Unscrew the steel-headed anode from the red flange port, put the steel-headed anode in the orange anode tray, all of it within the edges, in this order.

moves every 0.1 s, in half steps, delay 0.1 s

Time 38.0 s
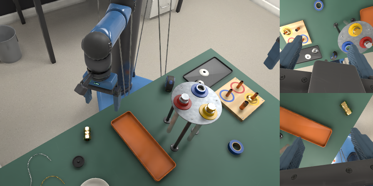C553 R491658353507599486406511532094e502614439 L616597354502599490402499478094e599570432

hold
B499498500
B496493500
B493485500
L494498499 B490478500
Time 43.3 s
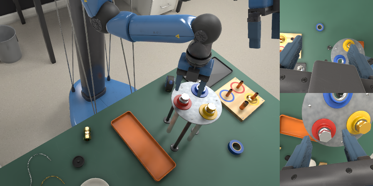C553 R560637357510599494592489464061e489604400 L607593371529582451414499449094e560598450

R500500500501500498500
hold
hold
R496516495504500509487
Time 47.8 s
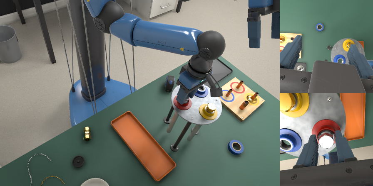C553 R559645355500600500420500440039e493601397 L607592371529582451414499449094e560598450

R500498500500508500500
R499498502500544500500
R497498501500584500500
R498500499500604500500
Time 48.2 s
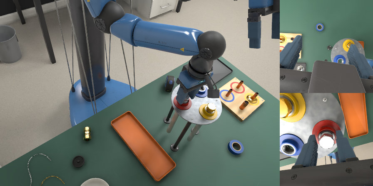C553 R559645355500600500409500460039e493601397 L607593371529582451414499449094e560598450

R500500500500606500500
R500500500500606500500
R500500500500606500500
R500500500500606500500
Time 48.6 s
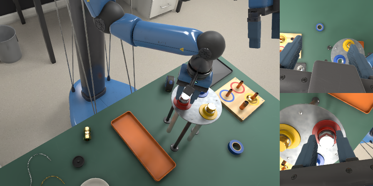C553 R559645355500600500408500538039e493601397 L607593371529582451414499449094e560598450

R499498502500606500500
R499498502500606500500
R500500500500606500500
R500500500500606500500
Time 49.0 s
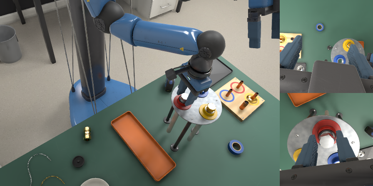C553 R559645355500600500464500593039e493602397 L607592371529582451414499449094e560598450

R500498500500606500500
R500498500500604500500
R500500500500606500500
R499500502500606500500
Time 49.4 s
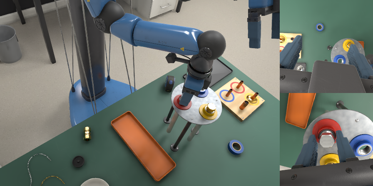C553 R559645355500600499542501591039e493601397 L607593371529582451414499449094e560598450

R499500502501606498500
R500500500501606498500
R500500500500606500500
R500498500500604500500
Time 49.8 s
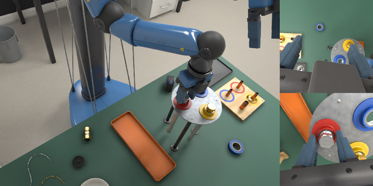C553 R559645355500600500595500533039e493601397 L607592371529582451414499449094e560598450

R500498500500606500500
R500500500500606500500
R499500502500606500500
R499500502500606500500
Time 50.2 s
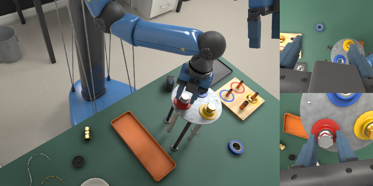C553 R559645355500600500589500455039e493601397 L607593371529582451414499449094e560598450

R500500500500606500500
R500498500500606500500
R500498500498598499500
R500500500498562499500
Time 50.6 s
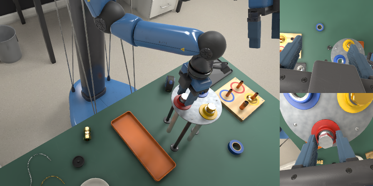C553 R559645355500600500530500405039e493601397 L607593371529582451414499449094e560598450

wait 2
R499498502500500500461
hold
R500500500
hold
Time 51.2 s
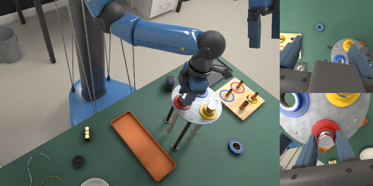C553 R559645355500600500512500401039e493601397 L607593371529582451414499449094e560598450

hold
hold
hold
hold
R501498498500454500500
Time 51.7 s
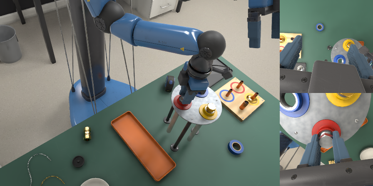C553 R559646356500600500512500401027e493601397 L607592371529582451414499449094e560598450

R501498498500410500500
R501498498500396500500
R501498498500394500500
R501498498500392500500
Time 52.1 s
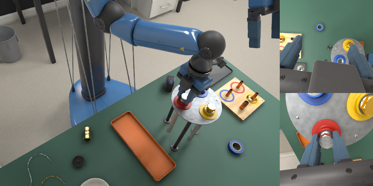C553 R559645356500600500568500426027e493601397 L607592371529582451414499449094e560598450

R501498498500392500500
R501498498500392500500
R501498498500392500500
R501498498500394500500
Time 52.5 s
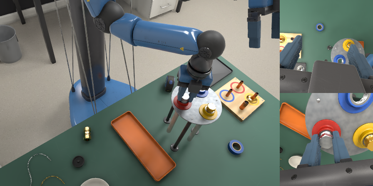C553 R559645356500600500600500499027e493601397 L607592371529582451414499449094e560598450

R501498498500394500500
R501498498500392500500
R501498498500392500500
R501498498500392500500
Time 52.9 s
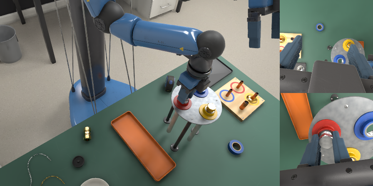C553 R559645356500600500570500571027e492602397 L607592371529582451414499449094e560598450

R501498498499392502500
R501498498499392502500
R501498498500394500500
R501498498500392500500
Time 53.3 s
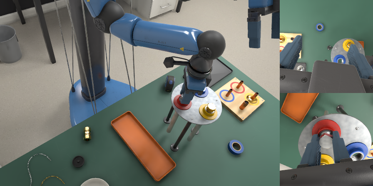C553 R559645356500600500498500600027e493601397 L607592371529582451414499449094e560598450

R501498498500392500500
R501498498500394500500
R501498498500394500500
R501498498500394500500
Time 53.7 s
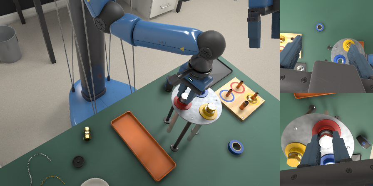C553 R559645356500600500426500567027e493601397 L607592371529582451414499449094e560598450

R501498498500394500500
R501498498500392500500
R501498498500392500500
R501498498500394500500
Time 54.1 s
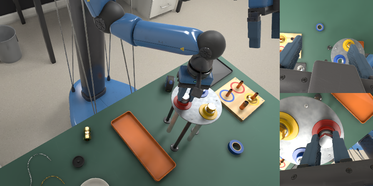C553 R559645355500600500400500493027e493601397 L607592371529582451414499449094e560598450

R501498498500402500512
R501498498500438500500
R501498498500478500500
hold
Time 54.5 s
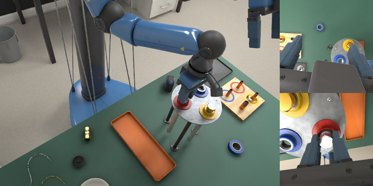C553 R559645356500600500420500440027e493601397 L607592371529582451414499449094e560598450

hold
hold
R499500502500508500500
R499500502500544500500
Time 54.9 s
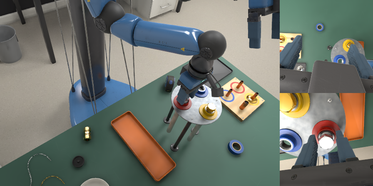C553 R560645355500600500420500440039e493601397 L607593371529582451414499449094e560598450

R499500502500584500500
R499500502500602500500
R500500500500606500500
R500498500500606500500
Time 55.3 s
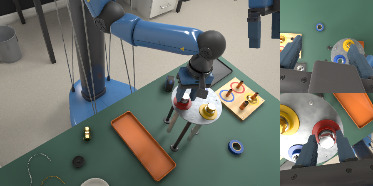C553 R559645355500600500400500499039e493601397 L607592371529582451414499449094e560598450

R500498500500606500500
R499500502500606500500
R499500502500606500500
R500498500500606500500
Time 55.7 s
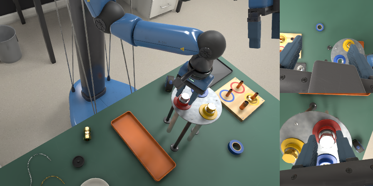C553 R559645355500600500430500571039e493601397 L607593371529582451414499449094e560598450

R500498500500606500500
R500500500500606500500
R500500500500606500500
R500500500500606500500
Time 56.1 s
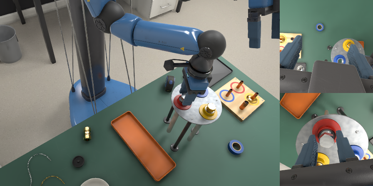C553 R559645355500600500503500600039e493601397 L607593371529582451414499449094e560598450

R500500500500606500500
R499498502500604500500
R499498502500606500500
R500500500500606500500
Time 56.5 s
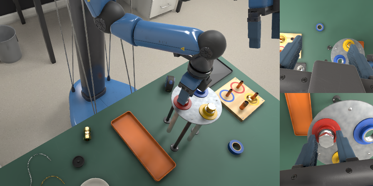C553 R559645355500600500574500567039e493601397 L607593371529582451414499449094e560598450

R500500500500606500500
R498500499500606500500
R498500499500606500500
R500500500500606500500
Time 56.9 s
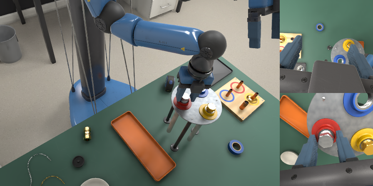C553 R559645355499600500600501493039e493601397 L607593371529582451414499449094e560598450

R499498502498606499500
R499498502498606499500
R500500500500606500500
R500500500501606498500
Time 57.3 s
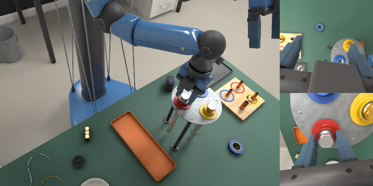C553 R559645355500600500564500423039e493601397 L607593371529582451414499449094e560598450

R500500500500598500500
R500500500500560500500
R500498500500522500500
hold
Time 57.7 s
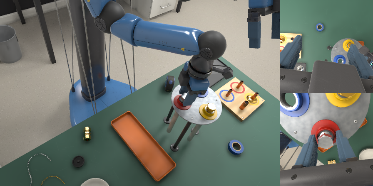C553 R559645355500600500512500401039e493601397 L607593371529582451414499449094e560598450

R499498502500500500461
hold
R500500500
hold
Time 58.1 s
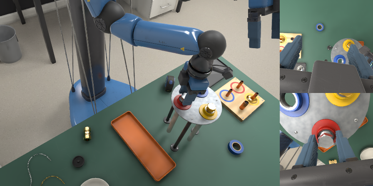C553 R559645355500600500512500401031e493601397 L607593371529582451414499449094e560598450

hold
hold
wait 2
R501500498498454499500
R501500498498410499500
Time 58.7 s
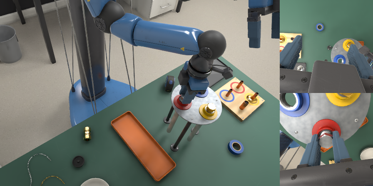C553 R559645356500600500516500401027e493601397 L607592371529582451414499449094e560598450

R501500498500394500500
R501500498500394500500
R501500498500394500500
R501500498500394500500
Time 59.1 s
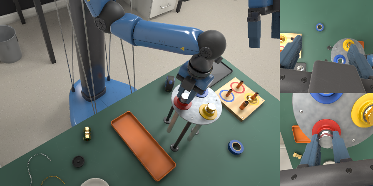C553 R559645356500600500582500442027e493601397 L607592371529582451414499449094e560598450

R501500498500394500500
R501500498500394500500
R501500498500394500500
R501500498500394500500
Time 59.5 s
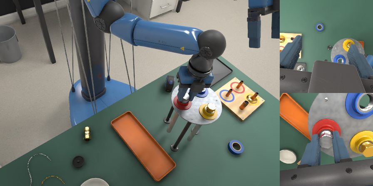C553 R559645356500600500598500519027e493601397 L607592371529582451414499449094e560598450

R501500498500394500500
R501500498500394500500
R501500498500394500500
R501500498500394500500
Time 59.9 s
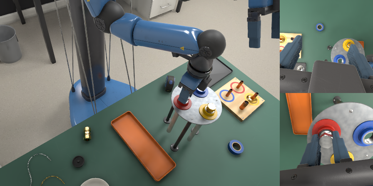C553 R559645356500600500555500584027e493601397 L607592371529582451414499449094e560598450

R501500498500392500500
R501500498500392500500
R501500498500394500500
R501500498500394500500
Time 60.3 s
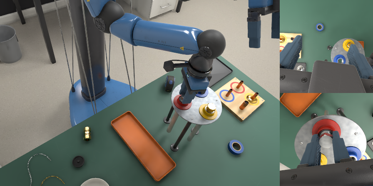C553 R559645356500600500477500597027e493601397 L607592371529582451414499449094e560598450

R501500498500394500500
R501500498500394500500
R501500498499394502500
R501500498499394502500
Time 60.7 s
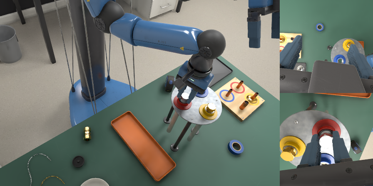C553 R559645356500600500414500551027e493601397 L607592371529582451414499449094e560598450

R501500498500394500500
R501500498500394500500
R501500498500394500500
R501500498500400500512
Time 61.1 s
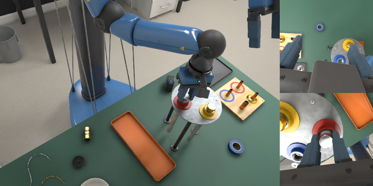C553 R559645356500600500403500474027e493601397 L607592371529582451414499449094e560598450

R501500498500438500500
R501500498500478500500
hold
hold
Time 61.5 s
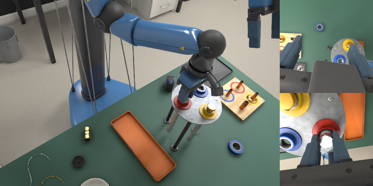C553 R559645356500600500420500440030e493601397 L607592371529582451414499449094e560598450

hold
R499498502500508500500
R499498502500544500500
R499500502500584500500
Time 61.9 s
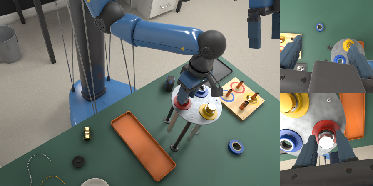C553 R559645355500600500416500445039e493601397 L607593371529582451414499449094e560598450

R500500500500602500500
R500500500500606500500
R500500500500606500500
R500500500500606500500
